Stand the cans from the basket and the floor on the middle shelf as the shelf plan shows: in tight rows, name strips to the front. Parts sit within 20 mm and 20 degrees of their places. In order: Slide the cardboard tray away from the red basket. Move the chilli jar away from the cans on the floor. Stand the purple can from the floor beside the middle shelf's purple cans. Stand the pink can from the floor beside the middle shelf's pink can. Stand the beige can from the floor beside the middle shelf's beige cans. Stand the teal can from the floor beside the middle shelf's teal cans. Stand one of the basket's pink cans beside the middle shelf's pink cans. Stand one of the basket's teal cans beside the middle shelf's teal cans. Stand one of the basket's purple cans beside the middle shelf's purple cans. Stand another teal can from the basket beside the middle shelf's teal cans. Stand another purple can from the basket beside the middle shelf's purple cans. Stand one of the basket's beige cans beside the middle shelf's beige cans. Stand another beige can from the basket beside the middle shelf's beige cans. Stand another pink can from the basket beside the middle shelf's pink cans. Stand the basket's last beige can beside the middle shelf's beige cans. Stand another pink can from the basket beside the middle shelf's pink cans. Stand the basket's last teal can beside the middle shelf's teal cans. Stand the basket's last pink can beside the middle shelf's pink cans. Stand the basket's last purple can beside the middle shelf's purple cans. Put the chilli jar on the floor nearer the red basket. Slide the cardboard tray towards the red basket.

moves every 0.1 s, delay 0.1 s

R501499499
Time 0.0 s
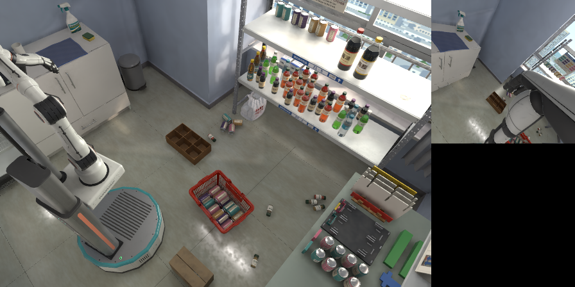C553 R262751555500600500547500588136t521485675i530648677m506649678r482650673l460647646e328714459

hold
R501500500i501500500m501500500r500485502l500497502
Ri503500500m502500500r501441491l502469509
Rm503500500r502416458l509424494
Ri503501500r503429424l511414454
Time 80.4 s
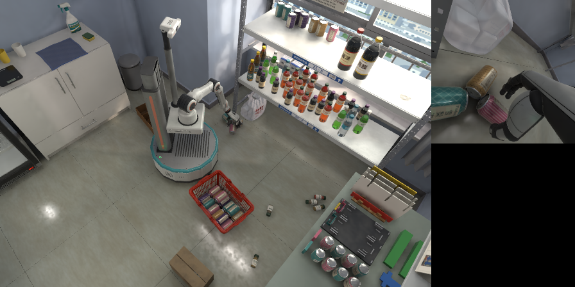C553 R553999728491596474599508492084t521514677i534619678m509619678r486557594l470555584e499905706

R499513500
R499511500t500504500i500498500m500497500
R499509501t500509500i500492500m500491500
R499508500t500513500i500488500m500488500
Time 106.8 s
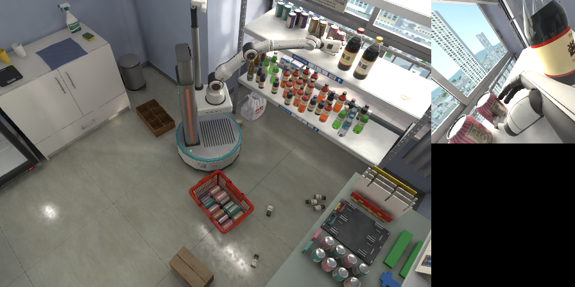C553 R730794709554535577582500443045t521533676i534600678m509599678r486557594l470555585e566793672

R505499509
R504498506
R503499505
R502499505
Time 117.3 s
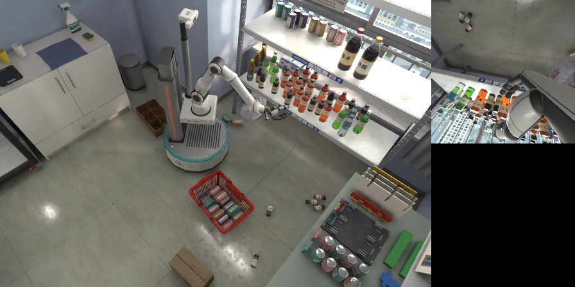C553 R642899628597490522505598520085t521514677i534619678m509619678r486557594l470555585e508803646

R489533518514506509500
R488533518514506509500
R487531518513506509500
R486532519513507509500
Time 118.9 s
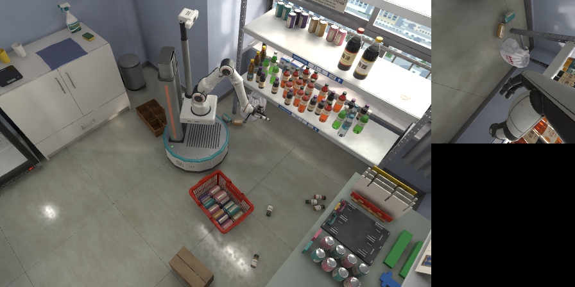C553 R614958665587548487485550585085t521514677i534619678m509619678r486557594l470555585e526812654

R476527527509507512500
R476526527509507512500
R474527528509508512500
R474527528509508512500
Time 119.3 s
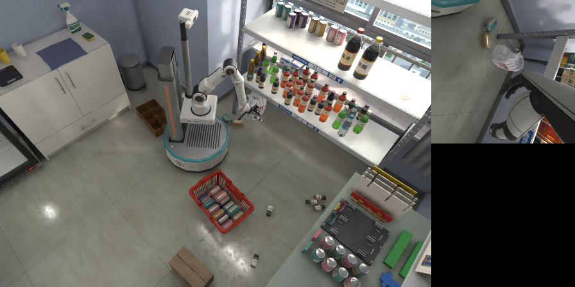C553 R603972677575565484489535593085t521514677i534619678m509619678r486557594l470555585e532816659

R474525529508508512500
R474525530507508513500
R474526531506507512500
R474526532506507512500
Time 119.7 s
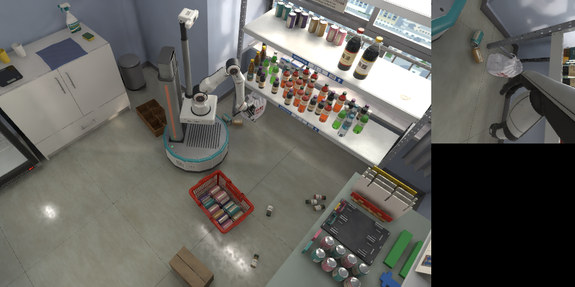C553 R591984690559579483496524597085t521514677i534619678m509619678r486557594l470555585e538822668

R473526534506507512500
R474527535506507511500
R475528537505506511500
R477528538505505510500
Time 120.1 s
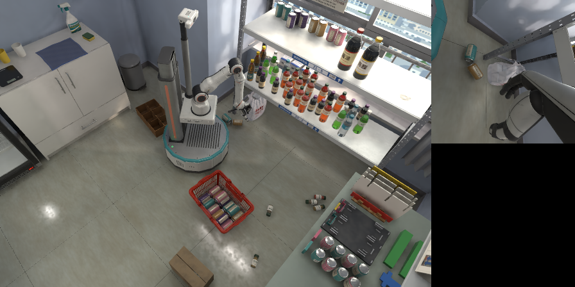C553 R579998706542589483504517599085t521514677i534619678m509619678r486557594l470555585e543830681

R478527539504504509500
R480528541504504508500
R483528542504503506500
R484528542504501505500
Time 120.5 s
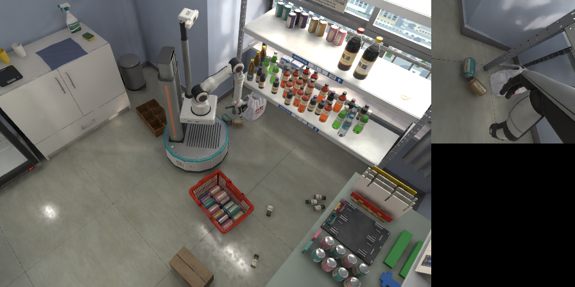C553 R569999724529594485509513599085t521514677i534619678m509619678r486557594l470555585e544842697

R486529542504499504500
R489530542504499502500
R492532541504498500500
R495534536504497499500
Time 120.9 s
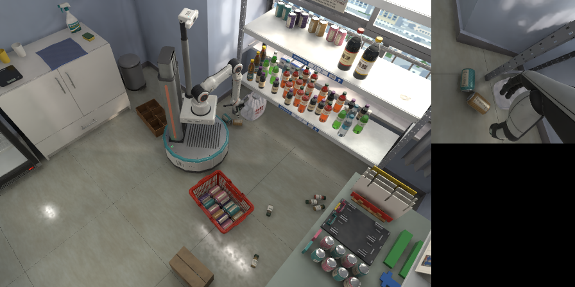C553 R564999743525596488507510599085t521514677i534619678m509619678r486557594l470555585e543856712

R498537522503497499500
R500538508
R501531501
R501522499
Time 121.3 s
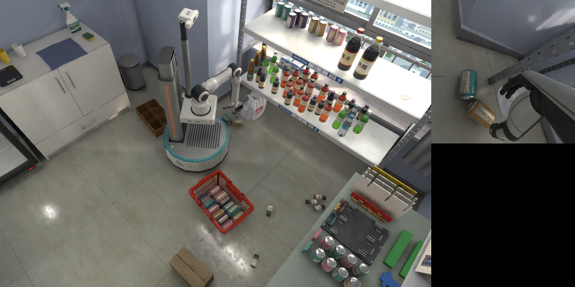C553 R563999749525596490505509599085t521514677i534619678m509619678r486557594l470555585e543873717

R501510499
hold
hold
hold
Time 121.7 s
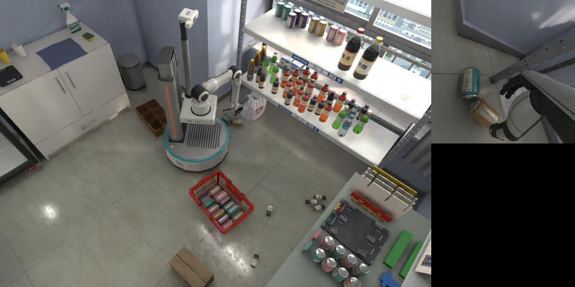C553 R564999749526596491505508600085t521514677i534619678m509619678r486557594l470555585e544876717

hold
R501499499
hold
hold
R500499500
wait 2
R500509499502500500500
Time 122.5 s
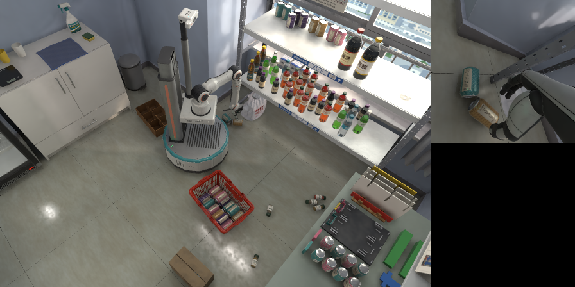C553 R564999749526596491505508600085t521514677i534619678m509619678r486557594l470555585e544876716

R500520498504500500500
R500528496505501500500
R500531496505501499500
R499530497
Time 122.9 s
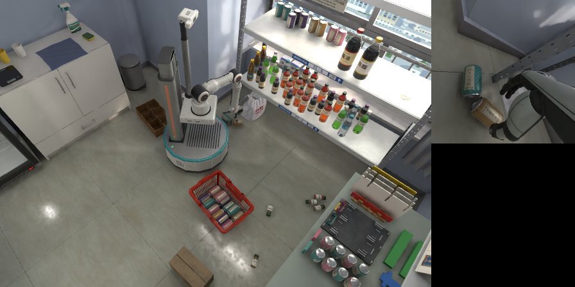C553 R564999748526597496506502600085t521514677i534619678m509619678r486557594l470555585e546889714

R499526499
R501520500501500500500
R500516500
R500513500
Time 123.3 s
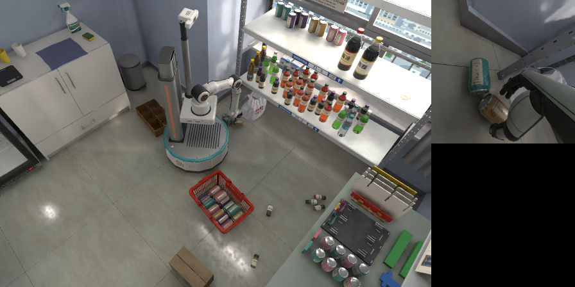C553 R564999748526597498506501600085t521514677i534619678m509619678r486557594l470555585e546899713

R499511499t500505500i500498500m500497500
R500510499t500511500i500492500m500492500
R500508500t500514500i500489500m500488500
R500504500t500511500i500489500m500488500
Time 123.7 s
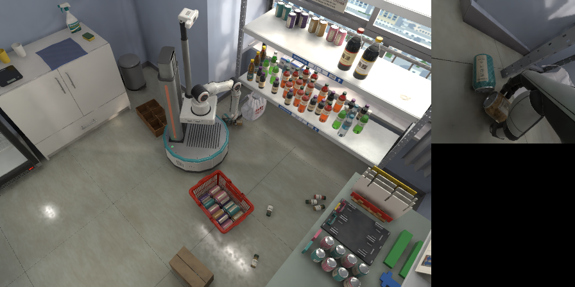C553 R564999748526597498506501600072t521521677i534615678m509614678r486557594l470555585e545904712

Rt500510500i500488500m500488500
Rt501505499i499498499m500498499r500500499l500500499
Rt501517496i499495498m500494497r500500496l501501497
Rt502530493i498490498m499489496l501501496
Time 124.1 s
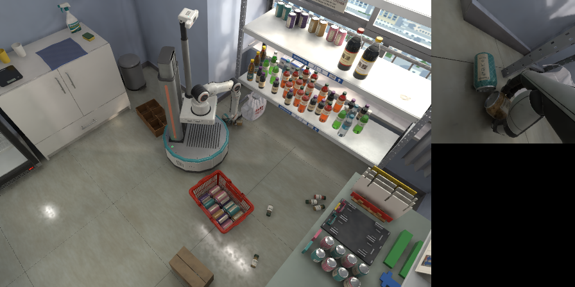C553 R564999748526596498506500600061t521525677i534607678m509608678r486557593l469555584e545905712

Ri499488498m499487496r500500496l501501496
Rt501530493i499483497m499482495r500500496l501501496
Rr500500496
Rm500482496r500501496l500501497
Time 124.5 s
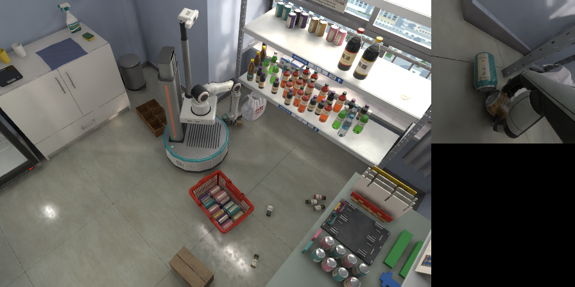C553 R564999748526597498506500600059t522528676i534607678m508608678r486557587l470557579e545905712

Rm500483496r500501496l500501497
hold
Rr499501496l500501497
R500495500
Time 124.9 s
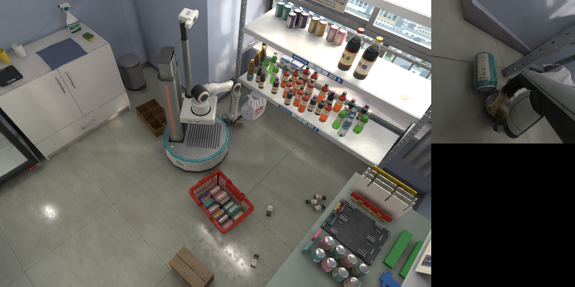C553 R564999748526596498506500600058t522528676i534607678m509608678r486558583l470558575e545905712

R500488500
R500481500r500502498l500501498
R500476501
R500469501
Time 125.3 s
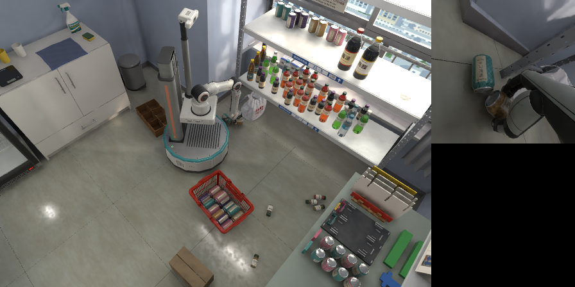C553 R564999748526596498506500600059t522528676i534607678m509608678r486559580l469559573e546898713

R500459500
R500450500500500500500
R500447500
R500446499
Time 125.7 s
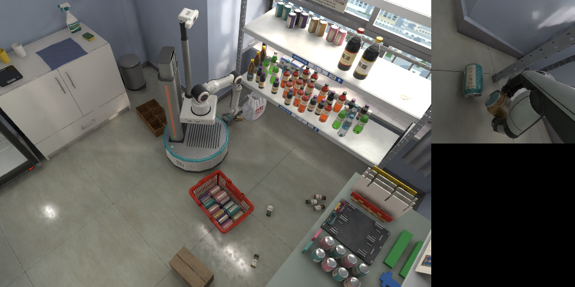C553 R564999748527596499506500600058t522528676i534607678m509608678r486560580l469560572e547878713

R500446496
R502449488499501500500
R505453477498501500500
R508457469497499498500
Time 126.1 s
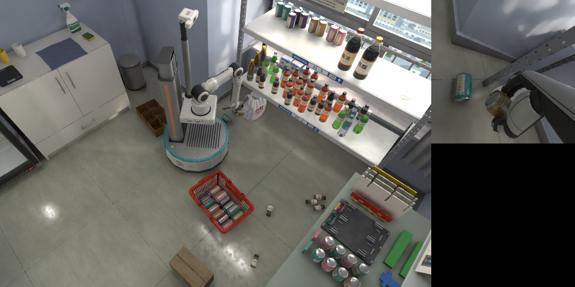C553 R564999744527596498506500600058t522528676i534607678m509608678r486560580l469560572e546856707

R512458467497497496500
R514458468497496495500
R516458469497495493500
R517459470497493491500
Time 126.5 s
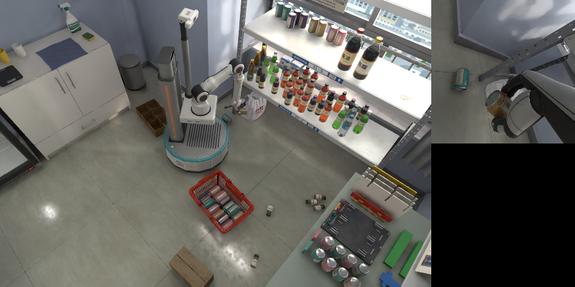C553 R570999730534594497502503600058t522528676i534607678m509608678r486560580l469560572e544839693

R519459470496492490500
R520460471496491489500
R520461473496490489500
R519463476495490488500
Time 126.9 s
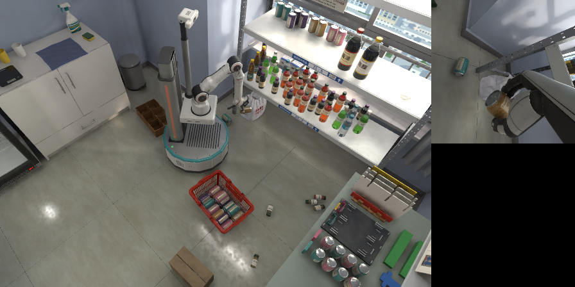C553 R579988718549587498489508599058t522528676i534607678m509608678r486560580l469560572e538824680

R519465478495491488500
R519466478494490488500
R519467479494490487500
R518467480494490487500
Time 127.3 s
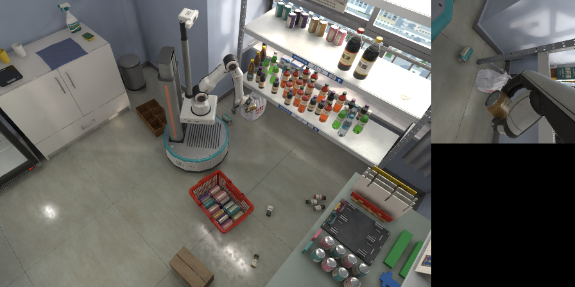C553 R588973708564577501476518595058t522528676i534607678m509608678r486560580l469560572e529814671

R518468481493490487500
R518468481493490487500
R516470482493491488500
R516469483492491487500
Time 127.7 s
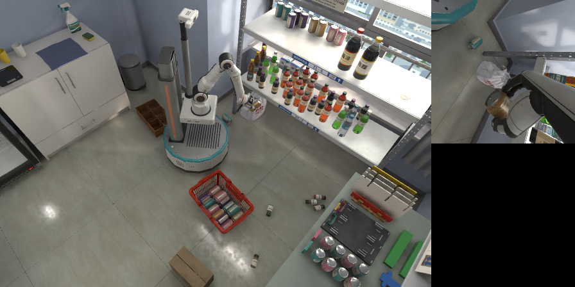C553 R596959700577564506466533588058t522528676i534607678m509608678r486560580l469560572e520807666

R516470484492491487500
R516469484492490487500
R515470485491490488500
R514470486491491488500
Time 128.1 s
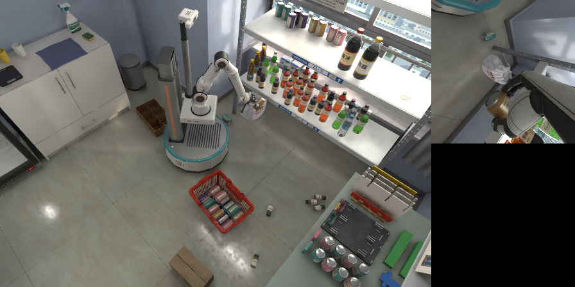C553 R603945693586549512461550578058t522528676i534607678m509608678r486560580l469560572e511803663

R514469486491491488500
R513470486491491488500
R513470486491492488500
R512470488490492488500
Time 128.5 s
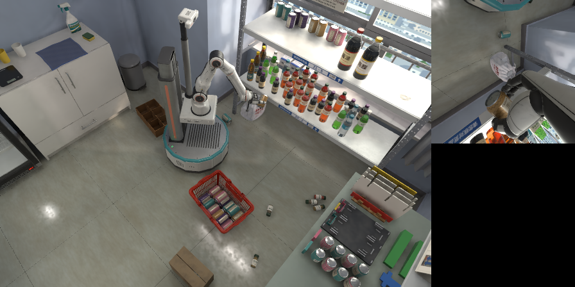C553 R609932688592535519461567564058t522528676i534607678m509608678r486560580l469560572e503799661

R512469488489491488500
R511469488490491489500
R511468488490492489500
R511470489489492489500
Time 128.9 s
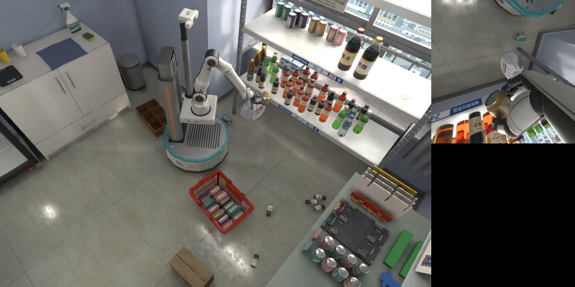C553 R615918683593523528466582546058t522528676i534607678m509608678r486560580l469560572e495797660

R510470490489492489500t500530493m499482495r499501500
R510469490489492489500
R509468490488492489500
R506475493491494492500
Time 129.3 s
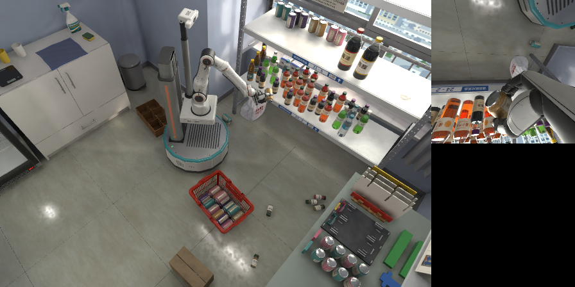C553 R619904679592513537476593526058t520528676i534607678m509608678r485561580l469560572e488796661

R503488497
hold
R499499500500501499500
hold
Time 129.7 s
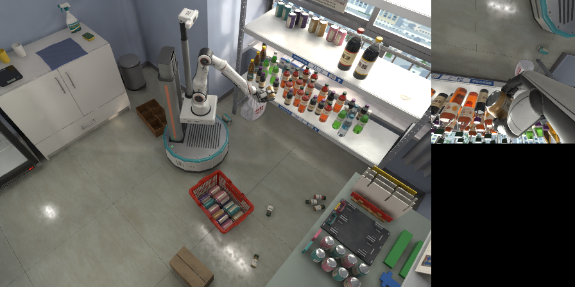C553 R620900678591511540480596520058t520528676i534607678m509608678r485561580l469560572e487795661

hold
R503485496495497496500
R506472493490493491500
R507467492488492490500t503530493
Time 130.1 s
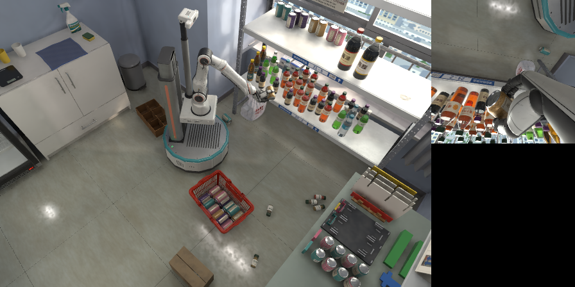C553 R621895677590508543485598514058t520528676i534607678m509608678r485561580l469560572e483795661

R507469493488492490500
R507466493488492490500
R506466493487493490500
R506466494487493490500
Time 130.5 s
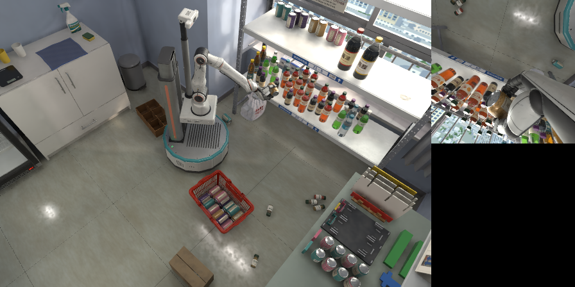C553 R624881674585505553499600493058t520528676i534607678m509608678r485561580l469560572e478795662

R505467495487493491500
R505466496487494491500
R505465496487494490500
R504464497487494490500
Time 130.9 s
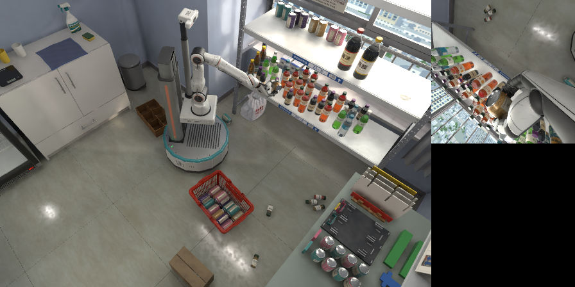C553 R626867673579505561514595473058t520528676i534607678m509608678r485561580l469560572e473794663

R503464497487494490500
R503464498486494491500
R503463498486494491500
R503462499487494490500
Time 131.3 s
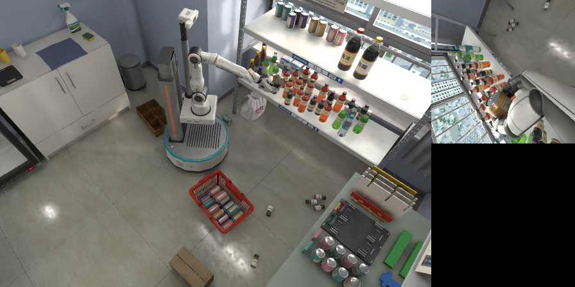C553 R627852672574509567530584456058t520528676i534607678m509608678r485561580l469560572e468795663

R502462500486495490500
R502461501486495491500t504530493m499482494
R501460502487495491500
R501461503487495491500
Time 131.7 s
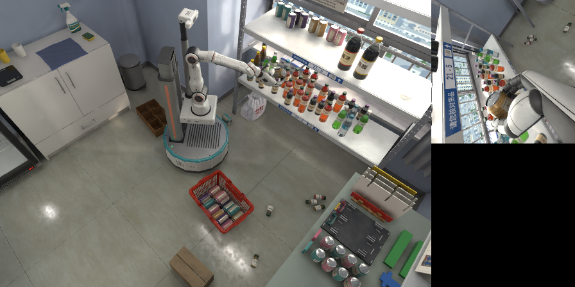C553 R628835672569514571545568442058t520528676i534607678m509608678r485561580l469560572e464795664

R500460504486496490500
R500458505486496490500
R500457507487495490500
R500456508487495490500
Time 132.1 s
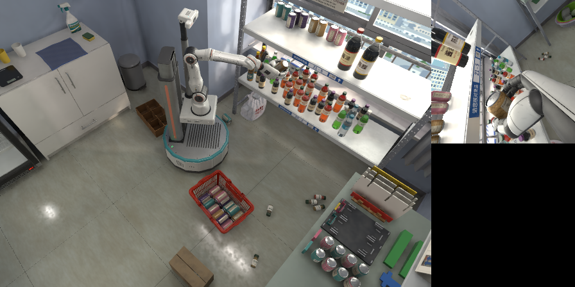C553 R628818674567520572558547433058t521528676i534607678m509608677r485561580l469560572e462795664

R499455509487496490500
R498454512488496490500
R498453514488496490500
R498453516489496489500
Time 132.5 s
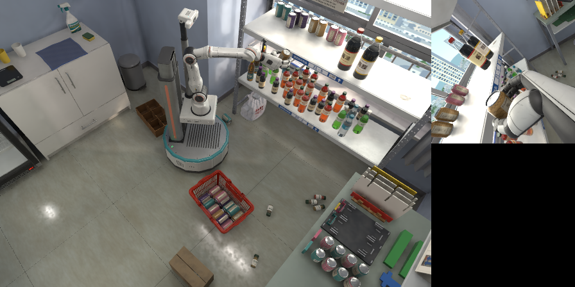C553 R628799679565525572568524431058t521528676i534607678m509608677r485561580l469560572e461795663

R499453520490496489500
R501454525491496490500
R504459529493496491500
R512474531496497494500
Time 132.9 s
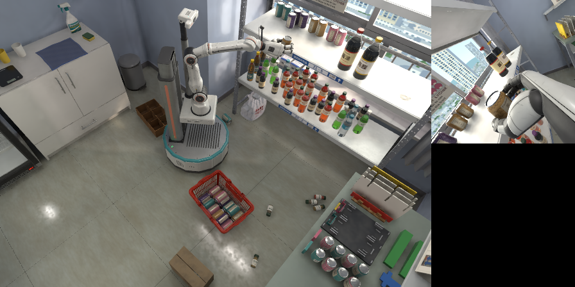C553 R628780689564528572574502433058t521527676i534606678m509608677r485561580l469560572e464795662

R521489531499499497500
R528498531
R530500532
R530503531
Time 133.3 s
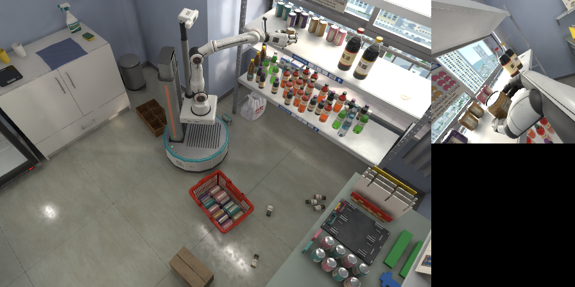C553 R639775703564528572575498434058t521527676i534606678m508607677r485561580l469560572e477795663

R530504530
R530506530
R530507530
R529508529
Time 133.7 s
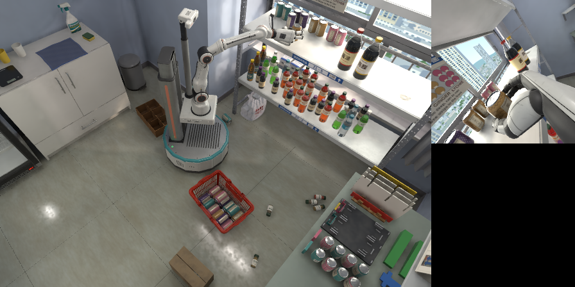C553 R653778717564528572575498434058t521527676i534606678m508607677r485561580l469560572e492797667

R527508527
R521507521501500499500
R514504513
R506500506
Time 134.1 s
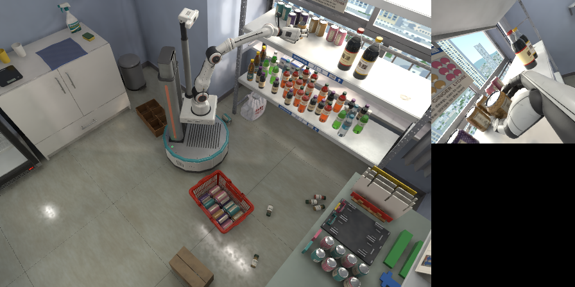C553 R664782728564527572575498434058t521527676i534606678m508607677r485561580l469560572e504800672

hold
hold
hold
hold
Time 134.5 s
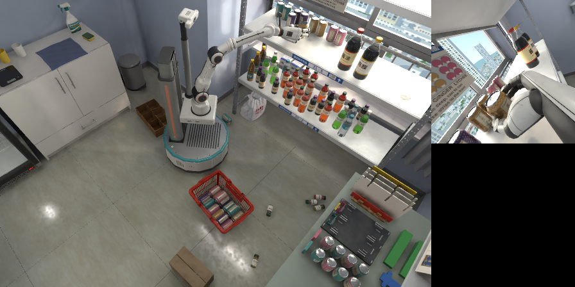C553 R665782730564526572575498434058t521527676i534606678m508607677r485561580l469560572e504800673

hold
R498498498
R497498497
hold
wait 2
